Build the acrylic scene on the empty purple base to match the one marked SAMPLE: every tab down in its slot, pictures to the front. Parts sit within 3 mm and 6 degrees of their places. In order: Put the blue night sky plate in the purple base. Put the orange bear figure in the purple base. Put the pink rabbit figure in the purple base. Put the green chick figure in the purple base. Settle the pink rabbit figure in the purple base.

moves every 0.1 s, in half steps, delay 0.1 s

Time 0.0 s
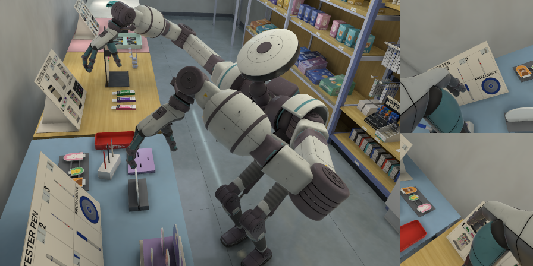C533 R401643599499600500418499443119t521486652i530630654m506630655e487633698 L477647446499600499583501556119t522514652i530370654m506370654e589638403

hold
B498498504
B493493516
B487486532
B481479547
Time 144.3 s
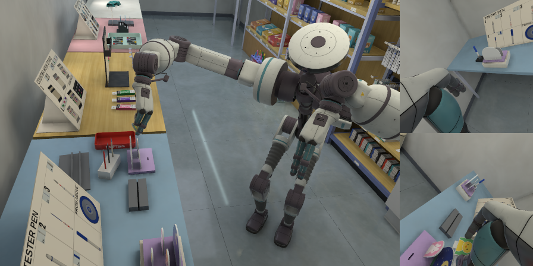C533 R453670516467594492526501404023t523528653i522586654m509556578e482635653 L594647450500600499550501587119t522514652i530370654m506370654e714638460

R523544519491502524500t501525494i504475493
R523544519491500524500t502529492i505472491
R521546517493500526500t502533490i505469489
R521546517493500526500t503532491i505469490
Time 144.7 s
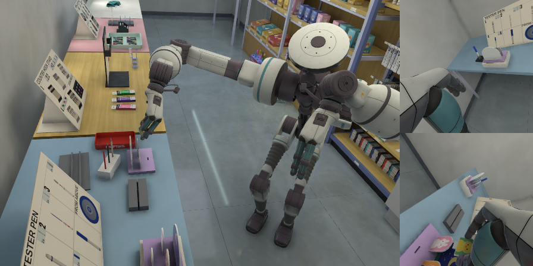C533 R457679520450586487525500403022t522528653i523586654m509556578e484642662 L594647450500600499550501587119t522514652i530370654m506370654e714638460

R521546517491500524500
R519548517491500524500i505470490
R517550515493500526500t502528492i504474492
R515550513493502526500t502521495i503480495m500501499
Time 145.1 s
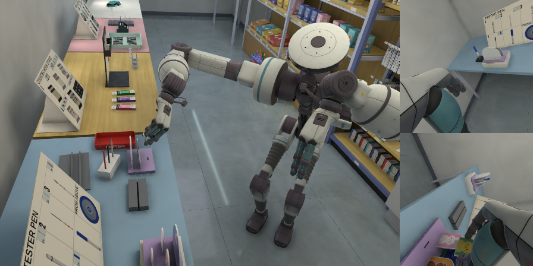C533 R460687523437576483525499403022t522528653i523586654m509556578e485649670 L594647450500600499550501587119t522514652i530370654m506370654e714638460

R515550511491502526500t501518496i502483496
R513550511491500524500t502521495i503480495
R509546510495500520500t502525494i504476493m500499501
R502542508497500514500t502528493i504473492
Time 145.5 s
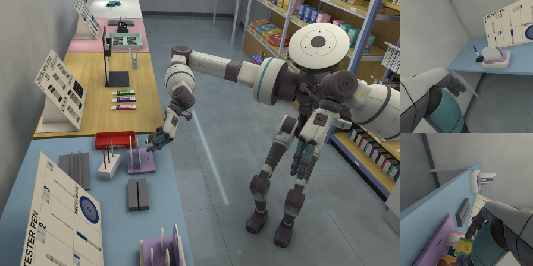C533 R463698526423560480524499403023t522528653i522586654m509557577e486655674 L594647450500600499550501587119t522514652i530370654m506370654e714638460

R500532504t502524494i503476493
R498522502498500502500t502518496i503482496m500500499
Rt501515497i502485497
R500504500
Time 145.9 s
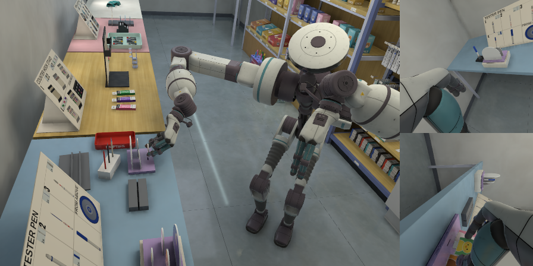C533 R463704526420556479524498403023t522528653i522586654m509556578e487656675 L594647450500600499550501587119t522514652i530370654m506370654e714638460

Rm500500501
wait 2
R498502500500500502500
R498504498
R500508496498498500500
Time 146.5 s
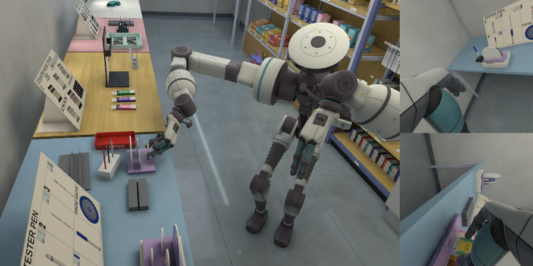C533 R463704526419556479524499403023t522528653i522587655m509556578e487656674 L594647450500600499550501587119t522514652i530370654m506370654e714638460

R500508496498498500500
R498510498498498502500
R500510498
R500510498
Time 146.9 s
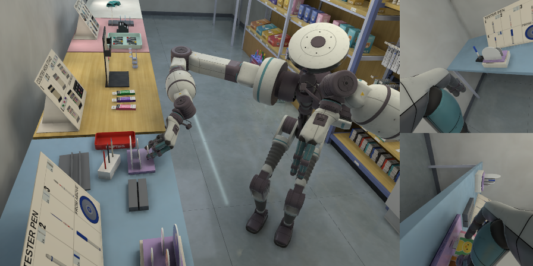C533 R463706525419555478525498403023t522528653i522587655m509556578e486656674 L594647450500600499550501587119t522514652i530370654m506370654e714638460

R500508498
R500508500
R500506500
R500500500t503519496i503480495
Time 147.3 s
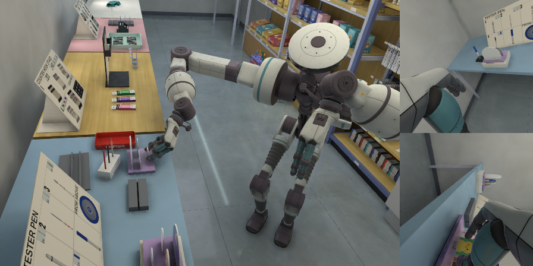C533 R463708525419554478525498403023t522528653i522587655m509556578e486656674 L594647450500600499550501587119t522514652i530370654m506370654e714638460

Rt503522495i503478494
R498500500
hold
hold
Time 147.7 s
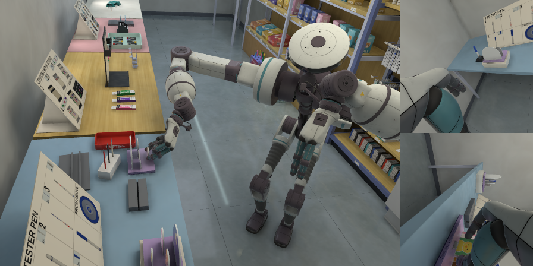C533 R463708525419554478525498403023t522528653i522586654m509556578e486656674 L594647450500600499550501587119t522514652i530370654m506370654e714638460

hold
Rt502519496i503481495
R500500500t502515497i502485496
R500498500
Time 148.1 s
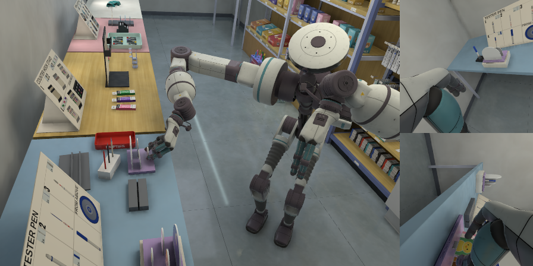C533 R463708525419554478525498403023t522528653i522586654m509556578e486656674 L594647450500600499550501587119t522514652i530370654m506370654e714638460

R500496500498500498500
R500496498498500496500t501517496i502483496
R500500498
R502504500
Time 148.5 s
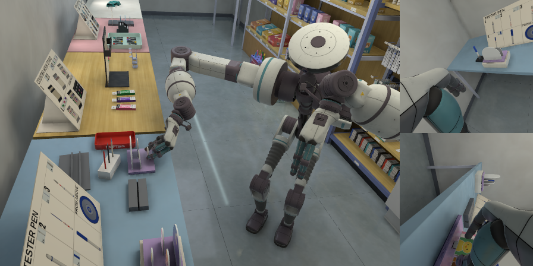C533 R463707525420555477525496403023t523528653i522586654m509556578e486657674 L594647450500600499550501587119t522514652i530370654m506370654e714638460

R502508500
R500508500
R500510500t502519496i503481496
R500500500t503523495i503477494
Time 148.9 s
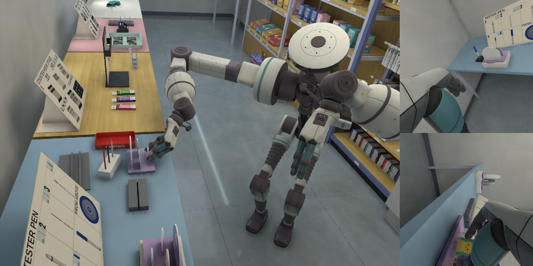C533 R463708525420555477525496403023t521528653i522586654m509556578e486657674 L594647450500600499550501587119t522514652i530370654m506370654e714638460

hold
hold
hold
hold
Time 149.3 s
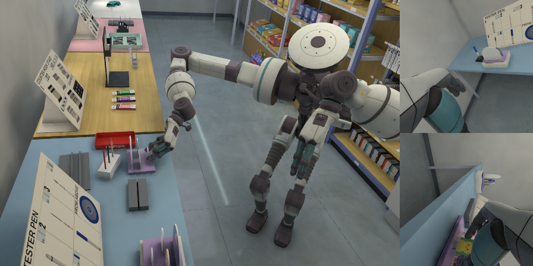C533 R463708525420556477525496403023t522528653i522586654m509556578e486657674 L594647450500600499550501587119t522514652i530370654m506370654e714638460

hold
Rt502517497i502484496
R498502500t502516497
R498504500
R500506500
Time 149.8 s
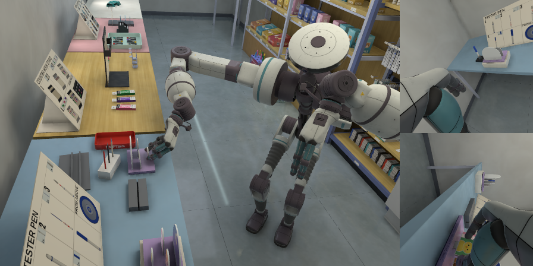C533 R463708525420556477525496403023t522528653i522586654m509556578e486657674 L594647450500600499550501587119t522514652i530370654m506370654e714638460

R500508500t502518496i502483496
R500512500t503522495i503479495
R500500500t504526494i504475493
Rt505528493i504474492
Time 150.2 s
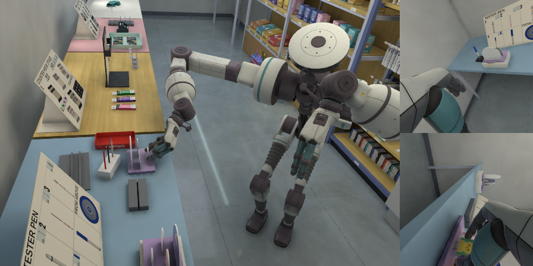C533 R463708525420555477525496403023t521528653i522586654m509556578e486657674 L594647450500600499550501587119t522514652i530370654m506370654e714638460

hold
R498502500
hold
hold
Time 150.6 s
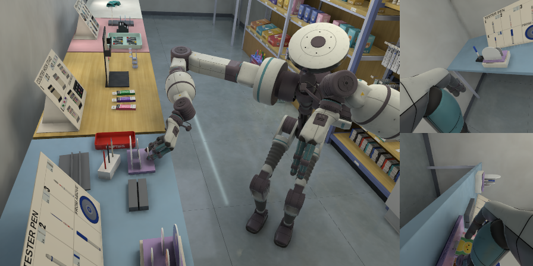C533 R463708525420556477525496403022t522528653i522586654m509556578e486657674 L594647450500600499550501587119t522514652i530370654m506370654e714638460

Rt503524494i504477493m500500499
R500500500502500500500t502517496i502483496
R500498500t502521495i503480495
R500498500506500500500t502520495
R500498498508500502500t501516496i502484496
